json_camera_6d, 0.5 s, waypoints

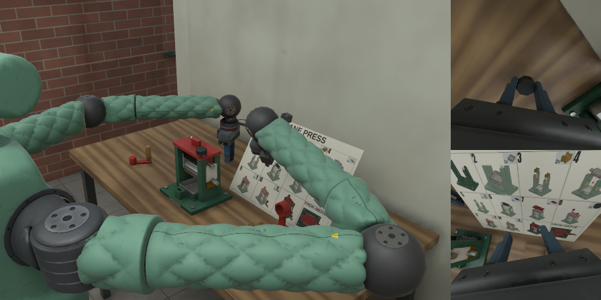R 156 44 1275, 29 53 79, 86 22 -47, 58. L 16 27 1692, 0 90 43, -37 40 -84, 35. Base. Camera 784, 0 -91 -42
{"right": {"position": [0.156, 0.044, 1.275], "rotation": [0.428, -0.815, 0.391, 0.855, 0.225, -0.467], "gripper": 0.058}, "left": {"position": [0.016, 0.027, 1.692], "rotation": [0.928, 0.155, -0.339, -0.372, 0.397, -0.839], "gripper": 0.035}, "base": [0.000, 0.000, 0.000]}

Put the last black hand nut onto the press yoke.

{"right": {"position": [0.156, 0.044, 1.275], "rotation": [0.428, -0.815, 0.391, 0.855, 0.225, -0.467], "gripper": 0.058}, "left": {"position": [-0.058, -0.049, 1.569], "rotation": [0.986, -0.073, 0.153, 0.169, 0.413, -0.895], "gripper": 0.000}, "base": [0.000, 0.000, 0.000]}
